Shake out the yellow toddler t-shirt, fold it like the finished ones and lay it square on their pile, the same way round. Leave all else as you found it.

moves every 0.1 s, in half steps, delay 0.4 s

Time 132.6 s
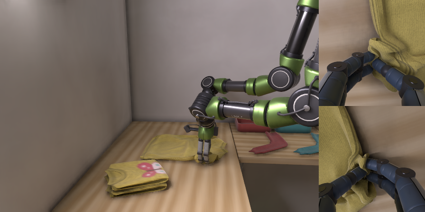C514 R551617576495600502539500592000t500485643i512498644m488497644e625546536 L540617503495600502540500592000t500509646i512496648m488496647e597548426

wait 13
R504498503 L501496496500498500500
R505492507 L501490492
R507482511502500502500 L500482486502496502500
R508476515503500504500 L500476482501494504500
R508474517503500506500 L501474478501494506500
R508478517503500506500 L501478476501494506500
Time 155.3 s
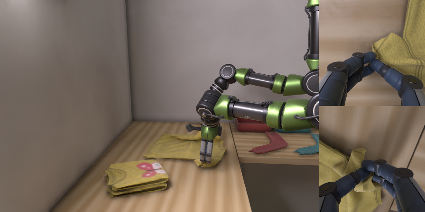C514 R558600565499600506599500515000t500490642i512494642m488502647e649549517 L540613492490599503531500595000t500506645i512497647m488497646e605549418

R513520554498508500500 L504502503
R511520550498508500500 L502502502
R512522546498506500500 L504502503
R512524544498506500500
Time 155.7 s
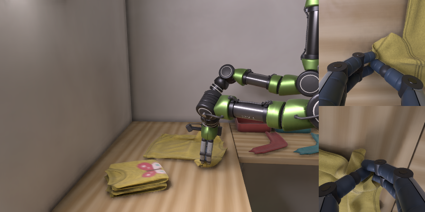C514 R560602574499600505599500511000t500490642i512494642m488502647e645549519 L540613493490599503531500595000t500506645i512497647m488497646e605549418

R511526538496504499500 L504502503
R510526534496504499500
R507524525496504499500 L502502502
R506526515 L502504500
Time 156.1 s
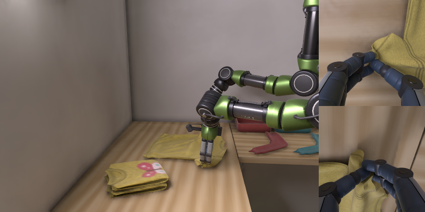C514 R562606584500600503600500506000t500490642i512494642m488502647e641549522 L540614493490599503531500595000t500506645i512497647m488497646e605549419

R505524507 L501504496
R504522501 L501504492
R503522494 L500506488
R501520492 L500506486
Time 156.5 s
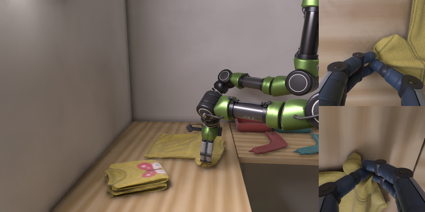C514 R563609589500600501600500504000t500490642i512494642m488502647e639549525 L540614494490599503531500595000t500506645i512497647m488497646e605549419

R502518488 L500506486
R502514488 L500504488
hold
hold
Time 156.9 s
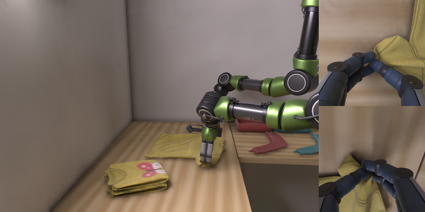C514 R564614589500600500600500504000t500490642i512494642m488502647e639549525 L540615493490599503531500595000t500506645i512497647m488497646e605549418

hold
hold
Rt500520489i500491494m500479487
Rt500507496i500506500m500495494
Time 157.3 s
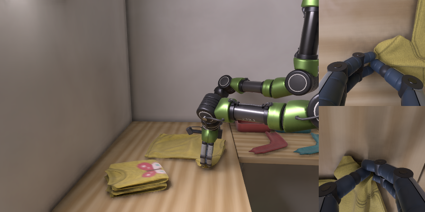C514 R564616588500600501600500504000t500490642i512494642m488502647e639549525 L540616492490599503531500595000t500506645i512497647m488497646e606549418

Rt500491502i500521504m500515499
Rt500483503i500527504m500521500
Rt500480504m500524501
Rt500487502i500517502m500516501
Rt500496501m500506500
hold
